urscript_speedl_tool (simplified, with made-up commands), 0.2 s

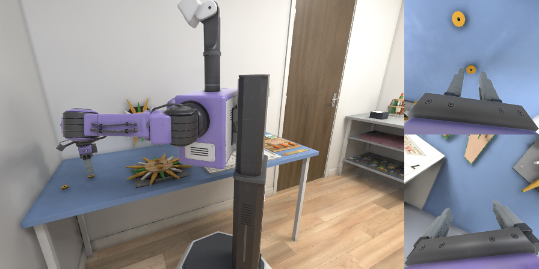R -178 378 1176, 0 100 0, -38 0 -92, 94. L -543 408 817, 0 100 1, -53 0 85, 36. Base. Camera 455, -1 29 96, 100 2 0

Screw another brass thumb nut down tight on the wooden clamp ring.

right: speedl(in_tool([0.000, 0.000, 0.000, 0.00, 0.00, 0.00]), a=5)
right: rq_move(0)
left: speedl(in_tool([0.000, 0.002, 0.003, 0.01, -0.02, -0.01]), a=5)
left: rq_move(158)
set_base([0.000, 0.000, 0.00])
